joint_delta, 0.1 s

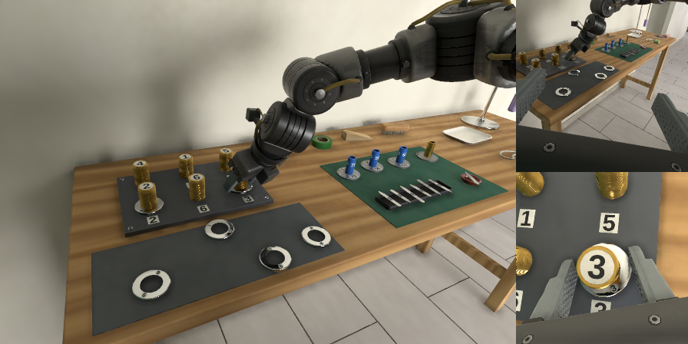R joints 92 67 -112 96 -49 -30 -40, 581 -563 27, 51 -28 -82, -47 -88 0, 54. L joints 62 36 -48 89 -54 43 -134, 546 79 242, -17 -98 -7, -98 18 -12, 110. Torso joints 671. Camera 369 -23 394, 26 -82 -51, -94 -34 6

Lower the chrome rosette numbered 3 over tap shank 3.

R496500499499506499497491
